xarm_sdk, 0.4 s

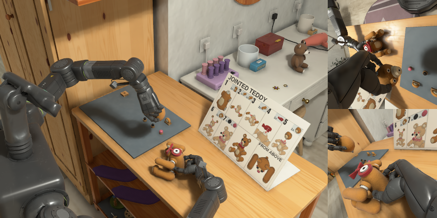R 549 16 41, -48 78 -40, 84 53 4, 28, tips 21 18 124, 15 77 126, 7 45 63, -10 43 55, -22 42 51. L 549 200 182, 62 22 -75, 32 81 50, 37, tips 15 -12 125, 15 -81 125, 7 -45 63, -10 -43 56, -22 -42 51. Base. Camera 27 -764 1028, 40 69 -61, 86 -51 -1
right.set_servo_cartesian([549.5, 15.9, 40.6, 174.6, -66.2, 127.3])
right.set_gripper_position(251)
right.move_thumb(20.9, 17.7, 124.2)
right.move_index(14.6, 77.4, 125.8)
right.move_middle(6.7, 44.7, 62.9)
right.move_ring(-10.1, 43.2, 55.5)
right.move_little(-22.1, 41.5, 50.7)
left.set_servo_cartesian([548.6, 199.5, 181.8, 146.6, 25.5, 142.8])
left.set_gripper_position(325)
left.move_thumb(15.0, -11.7, 124.6)
left.move_index(14.6, -81.4, 125.3)
left.move_middle(6.7, -45.3, 63.0)
left.move_ring(-10.1, -43.2, 55.9)
left.move_little(-21.9, -41.7, 50.7)
base.move(0.0, 0.0, 0.0)

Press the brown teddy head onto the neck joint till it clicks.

right.set_servo_cartesian([549.5, 15.9, 40.1, 175.2, -66.1, 126.7])
right.set_gripper_position(117)
right.move_thumb(21.0, 36.8, 120.2)
right.move_index(15.9, 60.0, 122.8)
right.move_middle(6.7, 44.7, 62.8)
right.move_ring(-10.2, 43.3, 55.1)
right.move_little(-21.7, 41.5, 50.8)
left.set_servo_cartesian([539.6, 92.1, 195.4, 147.1, 25.7, 131.0])
left.set_gripper_position(194)
left.move_thumb(16.0, -26.7, 122.6)
left.move_index(16.0, -66.3, 123.3)
left.move_middle(6.7, -45.4, 63.0)
left.move_ring(-10.5, -42.7, 56.5)
left.move_little(-21.6, -41.7, 50.6)
